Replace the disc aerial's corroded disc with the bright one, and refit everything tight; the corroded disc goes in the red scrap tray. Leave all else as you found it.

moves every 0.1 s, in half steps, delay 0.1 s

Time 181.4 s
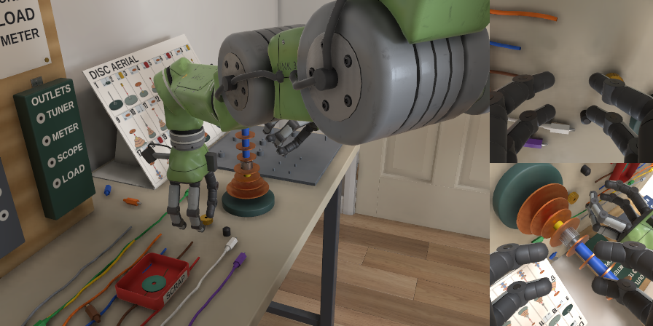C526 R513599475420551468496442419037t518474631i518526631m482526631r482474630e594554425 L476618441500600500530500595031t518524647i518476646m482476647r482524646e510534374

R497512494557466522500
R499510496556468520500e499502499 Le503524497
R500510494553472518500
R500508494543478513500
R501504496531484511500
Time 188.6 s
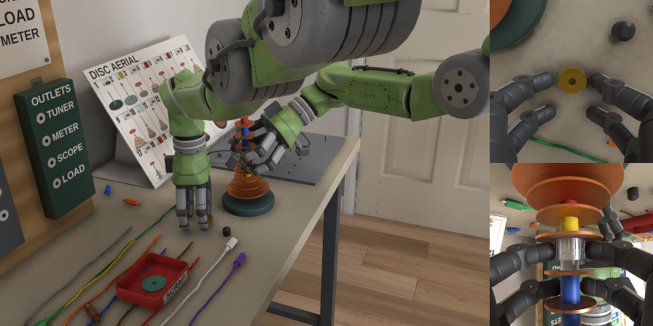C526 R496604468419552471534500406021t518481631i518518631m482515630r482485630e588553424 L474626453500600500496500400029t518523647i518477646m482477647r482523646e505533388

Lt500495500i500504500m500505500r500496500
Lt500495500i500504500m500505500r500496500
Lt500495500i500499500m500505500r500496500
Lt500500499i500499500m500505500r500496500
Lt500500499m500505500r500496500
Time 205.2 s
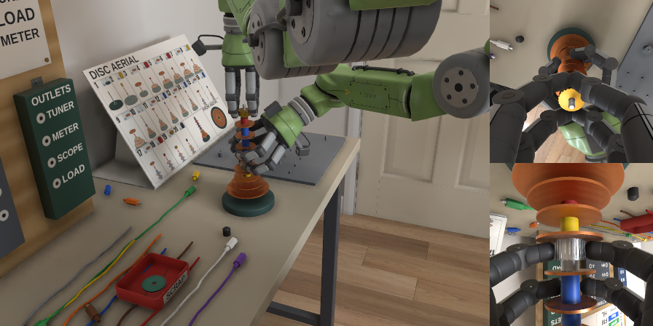C526 R496604468419552471534500406021t518481631i518518631m482515630r482485630e588553424 L500577470500600499521500598000t519504646i518493646m482497646r482504646e518528396

L500498497500532500500
Lt499491495i500515493m500512494r500486493
Lt499492496i500512494m500510495r500488494
hold
Lt500494497i500511495m500508496r500491495
Lt500501499i500503498m500500499r500499498
Lt500509500i500495500m500491501r500508500
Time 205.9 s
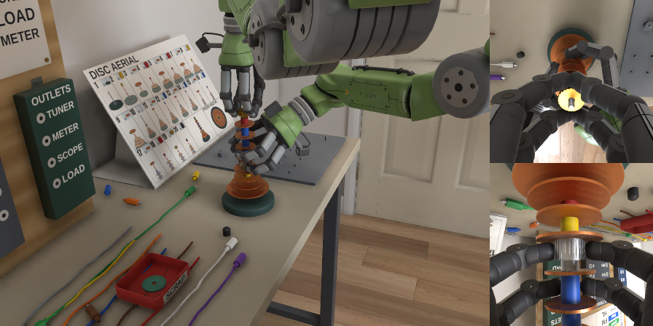C526 R496604468419552471534500406021t518481631i518518631m482515630r482485630e588553424 L500577470500600499541501591000t519504646i518493646m482497645r482504646e518529396

Lt499511500i500492500m500488501r500511501
Lm500487502r500512502
Lm500490501r500507501
Lm500497500r500502500
hold
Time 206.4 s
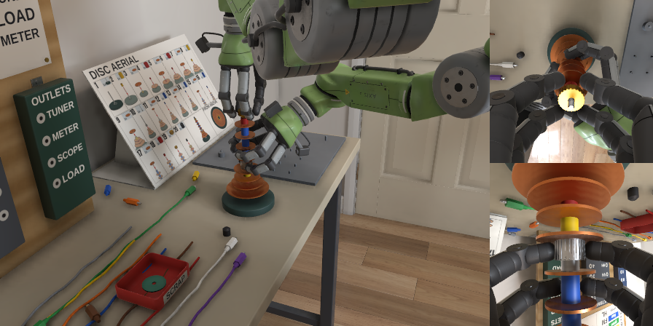C526 R496604468419552471534500406021t518481631i518518631m482515630r482485630e588553424 L500577470500600499541501591014t518515646i518486646m482484647r482515647e518528396

L501498496501484499500m500502500
L501498496501454499500
L500500494500422500500
L499498496499396501500
L500498497500384500500
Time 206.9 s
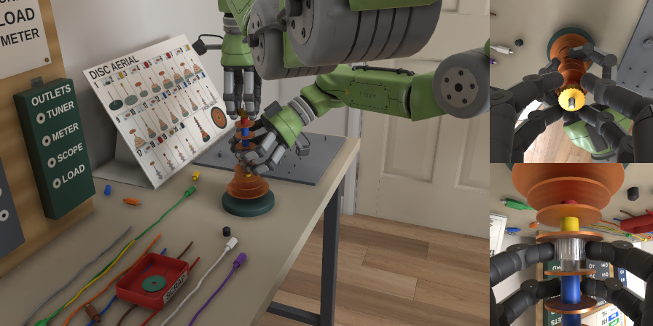C526 R496604468419552471534500406021t518481631i518518631m482515630r482485630e588553424 L500577470500600500502500600015t518516646i518485646m482485647r482516647e518528396

L500498497500380500500
L500500497500380500500
L500498497500378500500
L501498496500378500500
L501498496500380500500
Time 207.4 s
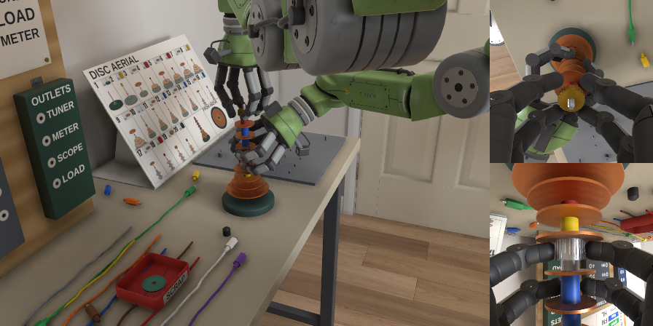C526 R496604468419552471534500406021t518481631i518518631m482515630r482485630e588553424 L500577470500600500418500557015t518516646i518485646m482485647r482516647e518525395

L500498497500380500500e500490500
L500498497500378500500
L500498497500378500500
L500498497500380500500
L500498497500380500500
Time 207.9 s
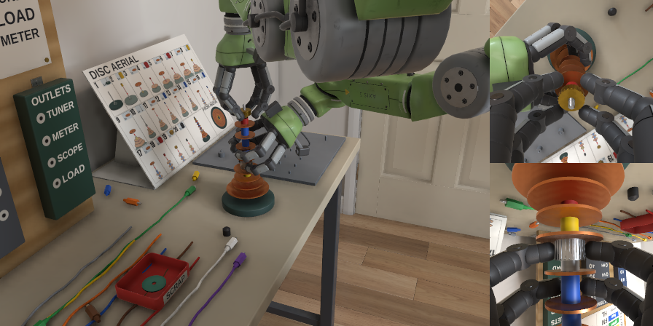C526 R496604468419552471534500406021t518481631i518518631m482515630r482485630e588553424 L500577470500600500412500452015t518516646i518485646m482485647r482516647e518522394

L501498496501380499500e497488503
L500498494501380499500
L499498496500378500500
L500498497500378500500
L501498499500380500500
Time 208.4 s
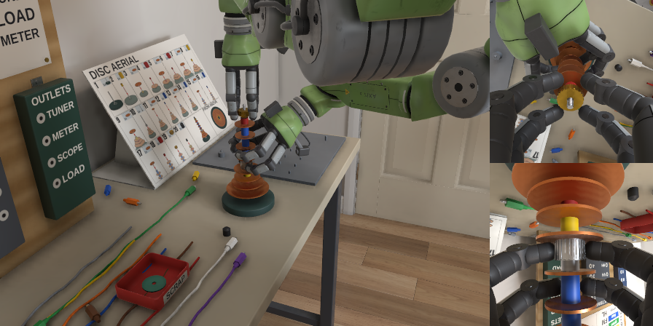C526 R496604468419552471534500406021t518481631i518518631m482515630r482485630e588553424 L500577470500600500513500401015t518516646i518485646m482485647r482516647e518517394

L500500497500380500500e497484503
L500498497500380500500e497496503
L499498496500378500500t500496500i500504500m500505500r500495500
Re497498503 L500498497500378500500e499502501
L500496497500380500500t500496500i500504500m500505500r500495500
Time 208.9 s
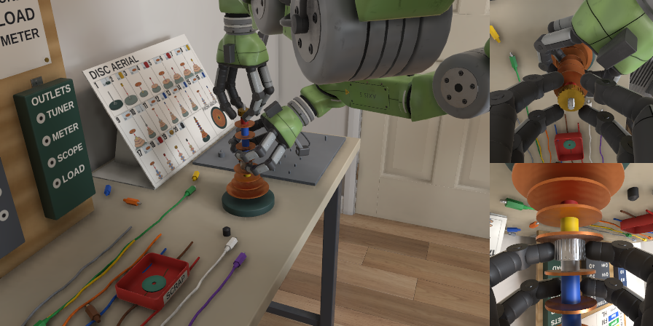C526 R496604468419552471534500406021t518481631i518518631m482515630r482485630e588553424 L500577470500600499594500467011t518514646i518486646m482487647r482514647e518514395

Re497496503 L501498496500380500500t500496500i500505500m500505500r500495500e499504501
L500496497501388501500t500496500m500505500r500495500
L500500494500404500500t500496500i500505500m500506500r500495500
L500498497500450500500t500496500i500505500r500495500
L500498497500516500500t500498499i500502499m500504498r500497498
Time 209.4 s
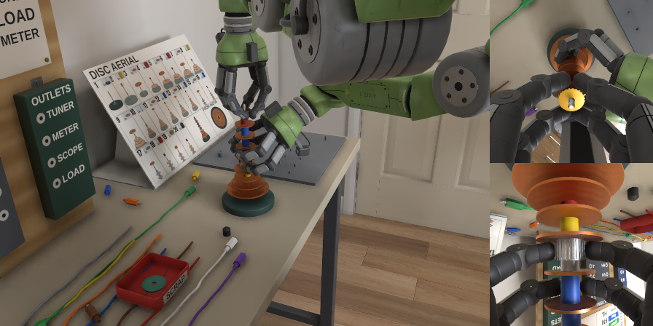C526 R496604468419552471534500406021t518481631i518518631m482515630r482485630e588553424 L500577470500600500582500558000t518509647i518493647m482493647r482507647e518513395

L501500496500570500500t500493497i500509496m500511495r500489495
Re497496503 L500500497501602499500t500491496i500512494m500515493r500486493e499524501
L500498497501618499500t500491496i500513494r500485493
L501498496501622501500t500491496i500514494m500516493r500484493
L500498497501620501500t500490496i500516493m500517492r500482492
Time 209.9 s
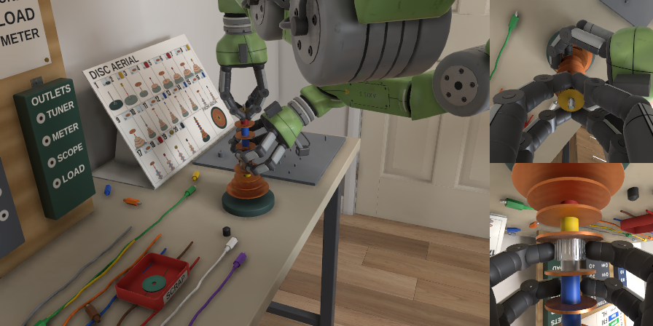C526 R496604468419552471534500406021t518481631i518518631m482515630r482485630e588552424 L500577470500600500599500486000t519506646i518494646m482495647r482506647e518518394

L500498497500620500500t500490495i500516492m500518491r500482491
L500498497500622500500
L501498496500622500500i500516492
L501498496500622500500
L500498497500620500500
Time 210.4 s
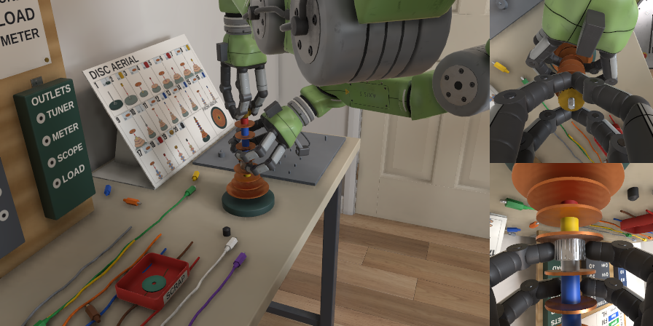C526 R496604468419552471534500406021t518481631i518518631m482515630r482485630e588552424 L500577470500600500543500410000t519505646i518494646m482495647r482506647e518521395

L500498497500620500500
L500498494500622500500
L501498496500622500500
L500498497500620500500
L501498496500620500500
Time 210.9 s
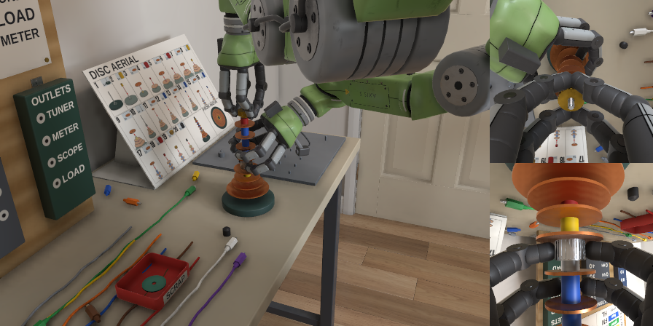C526 R496604468419552471534500406021t518481631i518518631m482515630r482485630e588552424 L500577470500600500439500421000t519505646i518494646m482495647r482506647e518524395

L500498494500622500500
L500498497500622500500
L500498497500620500500
L500498494500620500500
L500498494500622500500
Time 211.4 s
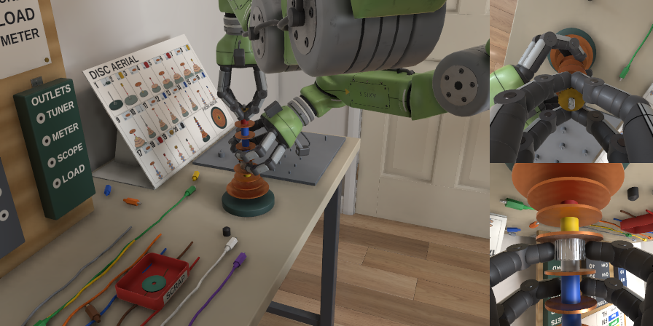C526 R496604468419552471534500406021t518481631i518518631m482515630r482485630e588552424 L500577470500600500404500528000t519505646i518494646m482495647r482506647e518527395

L500498497500622500500
L500498497500622500500
L499498496501620499500
L499498496501620499500
L500498497501612501500
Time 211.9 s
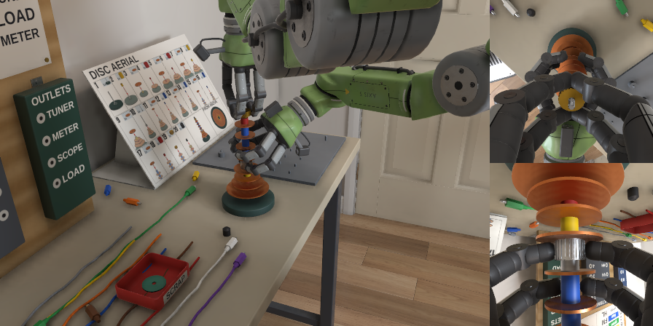C526 R496604468419552471534500406021t518481631i518518631m482515630r482485630e588552424 L500577470501600500482500598000t519505646i518494646m482495647r482506647e518529396

L500498497501596501500
L501498496500566500500
L500498497500532500500
Lt500492496i500514493m500515492r500484492e499508501
Lt500493497i500511495m500512494r500486494
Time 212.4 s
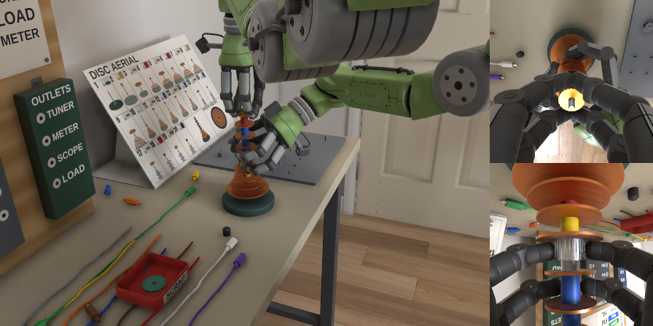C526 R496604468419552471534500406021t518481631i518518631m482515630r482485630e588552424 L500577470500600499542501591000t519505646i518494646m482495647r482506647e518530396

hold
Lm500513494
Lt499495497i500510495m500511494r500488494
Lt499501499i500502498m500502497r500497497
Lt500507500i500494500m500493499r500506499
Lt500509501i500491500m500490500r500509500
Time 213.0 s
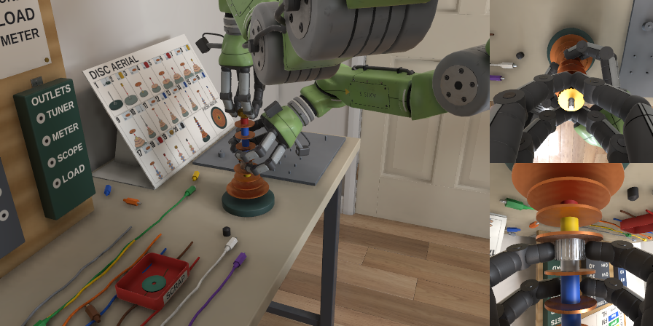C526 R496604468419552471534500406021t518481631i518518631m482515630r482485630e588552424 L500577470500600500541500591000t519506646i518494646m482494647r482506647e518530396

Li500491501
L500498494
Li500498500
hold
L500498497501484499500
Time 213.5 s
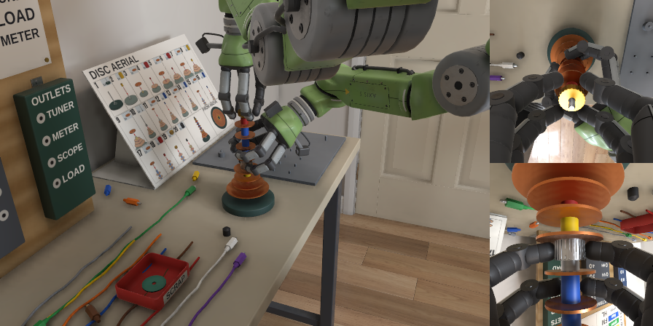C526 R496604468419552471534500406021t518481631i518518631m482515630r482485630e588552424 L500577470500600500541500591014t519515647i518485647m482485647r482515647e518530396

L500498497501452499500
L500498497500420500500
L501498496500398500500
Re497496503 L501498496500386500500e500498503
Re499504501 L501500496500380500500e499498501
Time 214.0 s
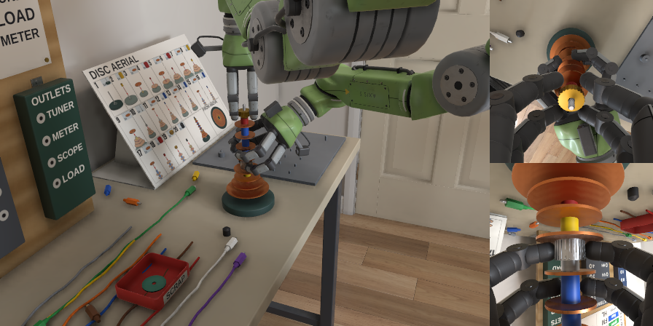C526 R496604468419552471534500406021t518481631i518518631m482515630r482485630e588552424 L500577470500600500481500598014t519515647i518485646m482485647r482515647e518530395

L500498497500380500500
L500498497499380499500
Re497496503 L500498497499378499500e497492503
L500498497500378500500
L500498497500380500500
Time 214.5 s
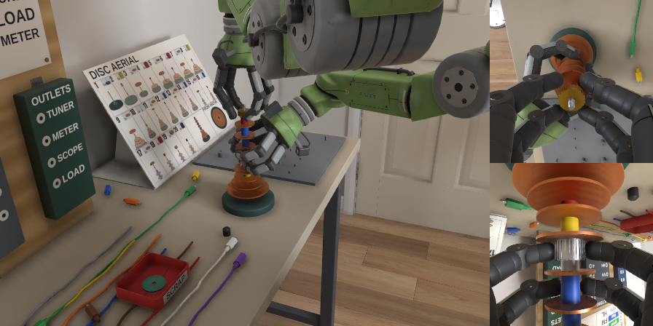C526 R496604468419552471534500406021t518481631i518518631m482515630r482485630e588553424 L500577470500600500408500538014t519515647i518485646m482485647r482515647e518528396

L501498496500380500500
L499498496500380500500
L500498497500380500500
Re497496503 L500498497500380500500e499492501
L501498496500380500500
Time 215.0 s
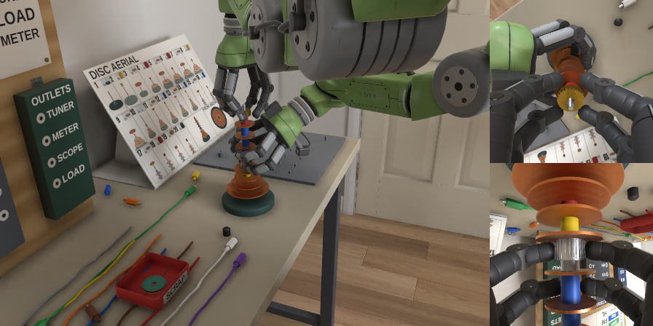C526 R496604468419552471534500406021t518481631i518518631m482515630r482485630e588553424 L500577470500600500431500427014t519515647i518485646m482485647r482515647e518525395

L500498497500380500500
L500498497500378500500
L500498497500380500500
L501498496501380499500e499488499
L499498496500380500500
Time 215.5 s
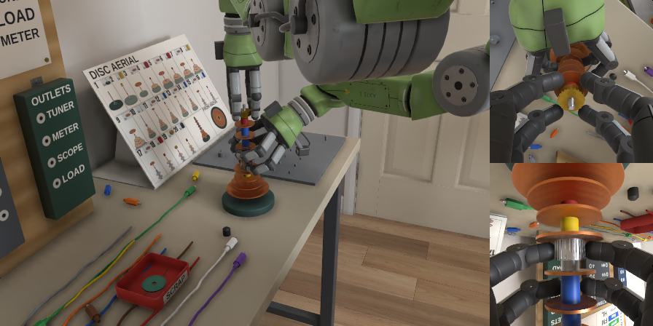C526 R496604468419552471534500406021t518481631i518518631m482515630r482485630e588552424 L500577470500600499533500406014t519515647i518485646m482485647r482515647e518522395

L500498497500380500500
L500498497500380500500t500495500i500504500m500505500r500495500e500486500
L500498497500378500500
Re499506501 L499498496500378500500t500494500i500504500m500505500r500495500
L501498496500380500500t500494500i500504500m500505500r500494500
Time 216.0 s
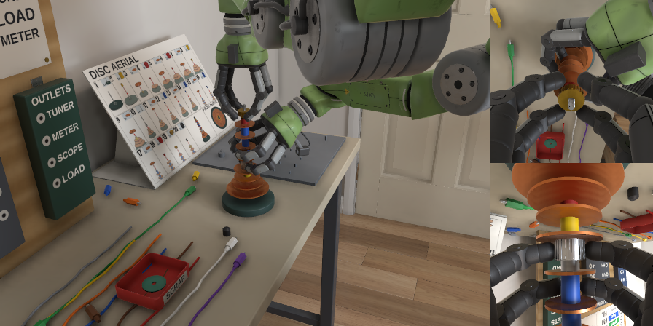C526 R496604468419552471534500406021t518481631i518518631m482515630r482485630e588552424 L500577470500600499597500475008t519512647i518487646m482487647r482512647e518518395

L501498496500390500500t500495500i500504500m500505500r500494500
L500498497500404500500t500499500i500504500m500505500r500494500
L500498497500450500500i500505500m500505499
L500498497501516501500t500499499i500501500m500502499r500498499
L500498497501572501500t500493497i500505497m500508496r500493496
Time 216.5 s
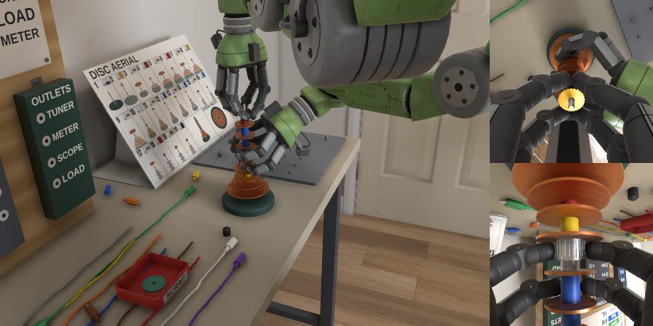C526 R496604468419552471534500406021t518481631i518518631m482515630r482485630e588553424 L500577470500600500583500556000t519508647i518492647m482492647r482506648e518514394

L500500497500602500500t500489496i500511494m500513494r500486493
L500498497500616500500t500488495i500515492m500516492r500483491
L500498497500620500500i500515493m500516492r500482491
L499498496500622500500m500516492
L500498497500620500500
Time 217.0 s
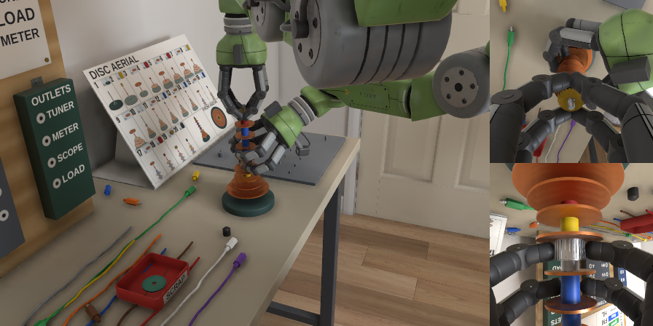C526 R496604468419552471534500406021t518481631i518518631m482515630r482485630e588553424 L500577470500600499593500464000t519504646i518493646m482494646r482505647e518518395

L500498497501620499500t499490495
L500498497501620499500
L501498496500620500500
L501498496501622501500
L500498497500622500500
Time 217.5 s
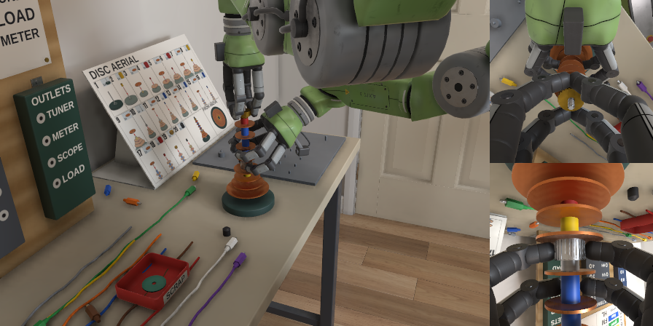C526 R496604468419552471534500406021t518481631i518518631m482515630r482485630e588553424 L500577470500600500511500401000t519504646i518493646m482494646r482505647e518522394

L500498497500620500500t500490495
L500498497500620500500
L501498496500620500500
L501498496500620500500
L501498496500622500500
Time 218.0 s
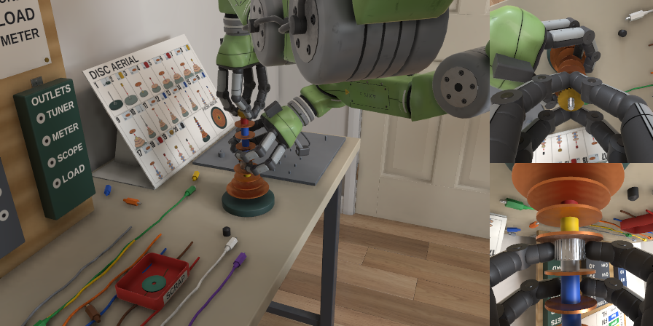C526 R496604468419552471534500406021t518481631i518518631m482515630r482485630e588553424 L500577470500600500423500436000t519504646i518493646m482494646r482505647e518524395

L501498496500622500500
L501498496500620500500
L501498496501620499500
L500498494501622499500
L500498494501622501500
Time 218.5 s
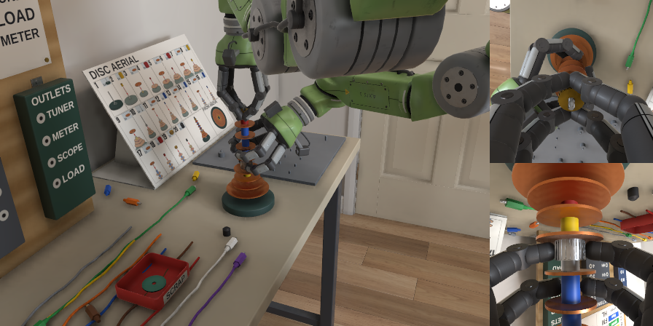C526 R496604468419552471534500406021t518481631i518518631m482515630r482485630e588553423 L500577470501600500413501549000t519504646i518493646m482494646r482505647e518528395

L500498497501620501500
L500498497500620500500
L500498494500620500500
L500498494501612501500
L500498497501596501500
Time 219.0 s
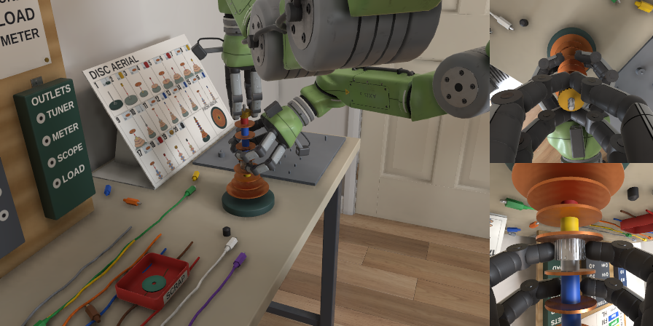C526 R496604468419552471534500406021t518481631i518518631m482515630r482485630e588553424 L500577470500600500503500600000t519504646i518493646m482495646r482505647e518530396

L500498497500566500500
L500498494500530500500
L499498496500508500500
Lt499493497i500511495m500511495r500487494
Lm500512495
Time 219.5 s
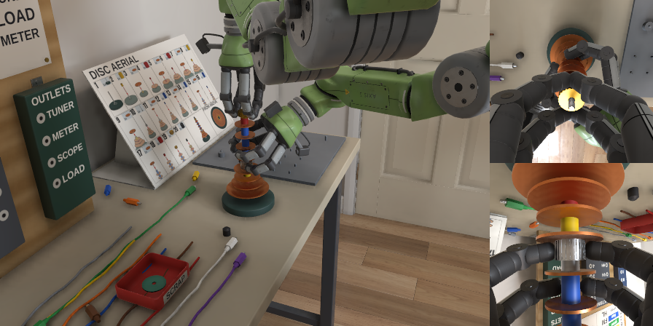C526 R496604468419552471534500406021t518481631i518518631m482515630r482485630e588553424 L500577470500600500542500591000t519504646i518493646m482494646r482505647e518530396

Lt500494497i500510496m500510495r500489495
Lt500501499i500503498m500502498r500497497
Lt500508500i500495500m500494500r500506499
Lt499511501i500492501m500491501r500509500
Lm500492501r500509501
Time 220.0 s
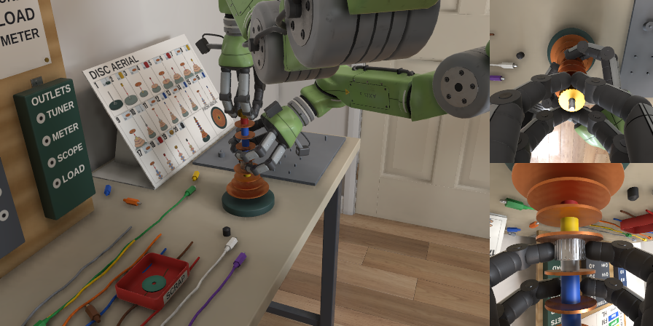C526 R496604468419552471534500406021t518481631i518518631m482515630r482485630e588553424 L500577470500600499541501591005t519511646i518489646m482490646r482510646e518530396

Lt500505500r500507501
Li500498500r500503500
hold
L501498496501484499500
L501498496501452499500
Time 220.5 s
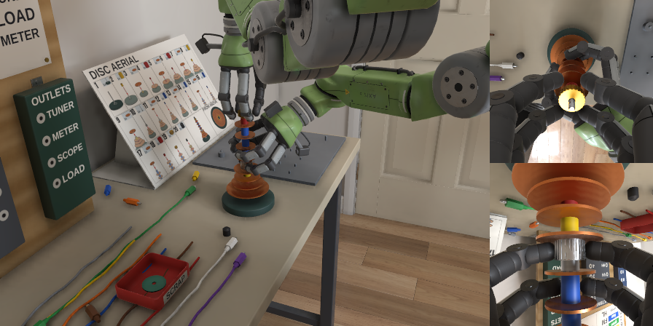C526 R496604468419552471534500406021t518481631i518518631m482515630r482485630e588553424 L500577470500600500538500593015t519516646i518485647m482485647r482516646e518530396

L501500496500420500500
L500498497500398500500
L500498497500386500500
L500498497500380500500
L501498496500380500500
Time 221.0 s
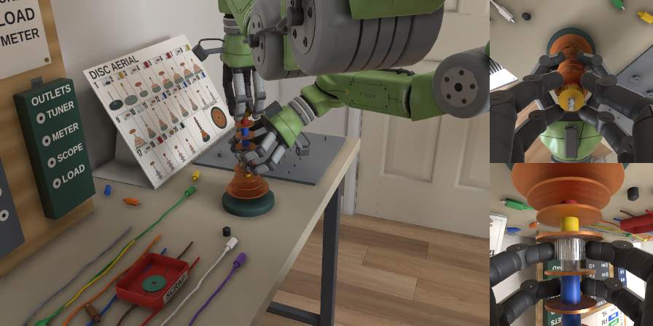C526 R496604468419552471534500406021t518481631i518518631m482515630r482485630e588553424 L500577470500600500450500587015t519516646i518485647m482485647r482516646e518528395

L501498496500380500500
L499500496499380499500
L500498497499378499500
L500498497500378500500e499490501
L500498497500380500500
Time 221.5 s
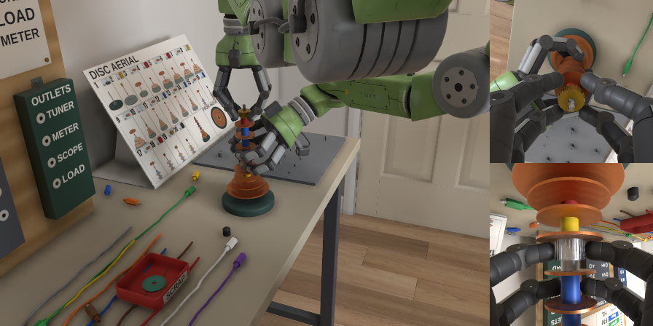C526 R496604468419552471534500406021t518481631i518518631m482515630r482485630e588553424 L500577470500600500400500506015t519516646i518485647m482485647r482516646e518525395

L500498497500380500500
L500498497500380500500
L501498496500380500500
L501498496500380500500
L500498497500378500500e500486500
